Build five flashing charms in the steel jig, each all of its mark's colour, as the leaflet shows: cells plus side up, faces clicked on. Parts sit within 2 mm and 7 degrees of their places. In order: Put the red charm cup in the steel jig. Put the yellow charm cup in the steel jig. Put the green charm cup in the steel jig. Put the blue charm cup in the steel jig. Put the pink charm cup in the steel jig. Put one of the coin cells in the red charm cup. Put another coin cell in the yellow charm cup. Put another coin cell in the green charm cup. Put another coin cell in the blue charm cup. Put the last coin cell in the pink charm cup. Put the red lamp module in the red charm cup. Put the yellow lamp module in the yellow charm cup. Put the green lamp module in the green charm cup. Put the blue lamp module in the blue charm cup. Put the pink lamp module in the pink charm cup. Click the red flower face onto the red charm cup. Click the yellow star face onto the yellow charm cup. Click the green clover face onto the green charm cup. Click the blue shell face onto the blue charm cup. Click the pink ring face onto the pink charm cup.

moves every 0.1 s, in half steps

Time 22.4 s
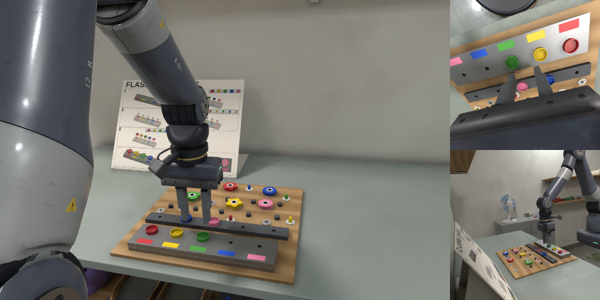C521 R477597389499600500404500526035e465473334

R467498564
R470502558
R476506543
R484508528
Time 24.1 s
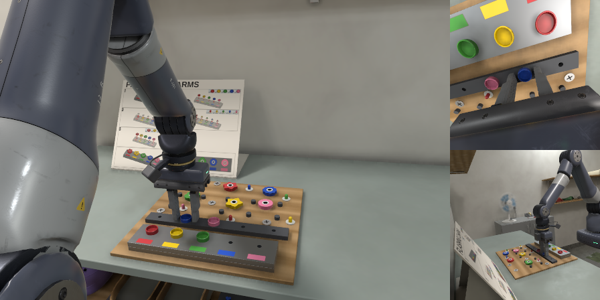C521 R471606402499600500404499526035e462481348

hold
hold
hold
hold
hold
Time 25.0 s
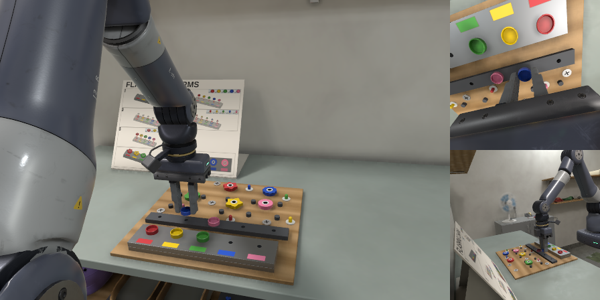C521 R472599400499600500404499526025e462479344

R537460460
R554476443
R563492435
R565498434
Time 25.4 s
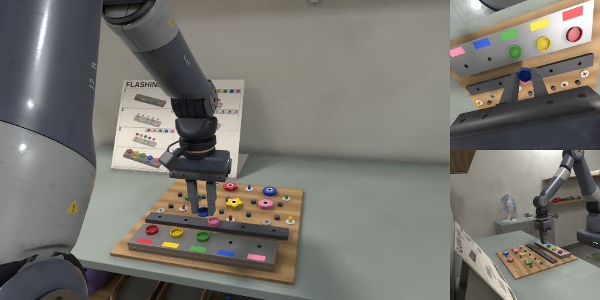C521 R484595388499600500404499526025e466473335

R563502438
R555506444
R541512459
R525516474
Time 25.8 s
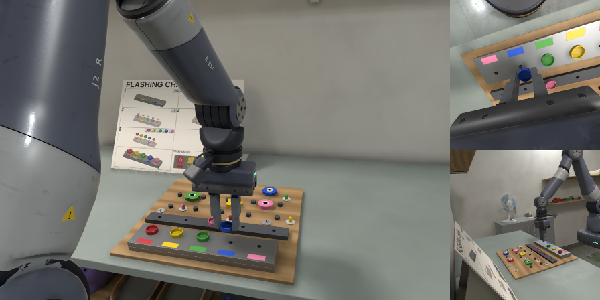C521 R494597378499600500404499526025e471472330

R511512485
hold
hold
hold
R500512500
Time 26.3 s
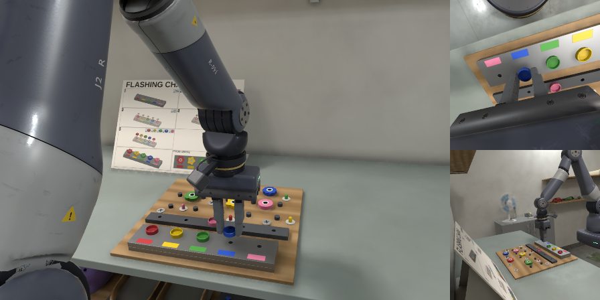C521 R495598377499600500404499526025e472472330

R500522500
R500524500
R502520499
R502510499
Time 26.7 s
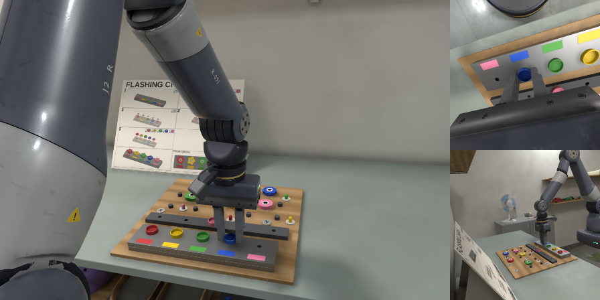C521 R495602377499600500404499526025e474474333

hold
hold
R499500498500500500510
hold
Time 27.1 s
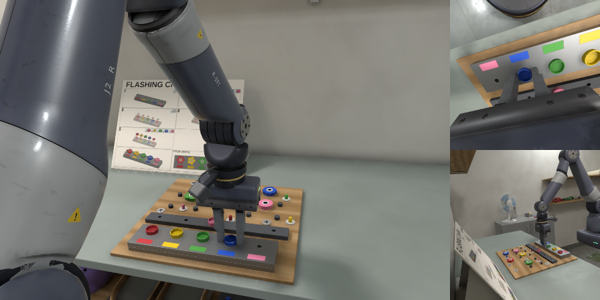C521 R495603377499600500404499527032e474474334

hold
hold
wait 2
R500484500
R498470507
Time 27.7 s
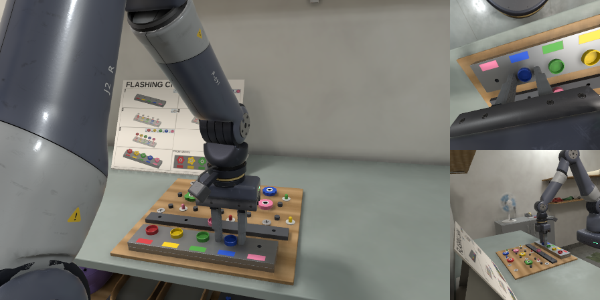C521 R495602377499600500404499527035e474474333

R488470526
R477476550
R469486569
R467496574501500502500
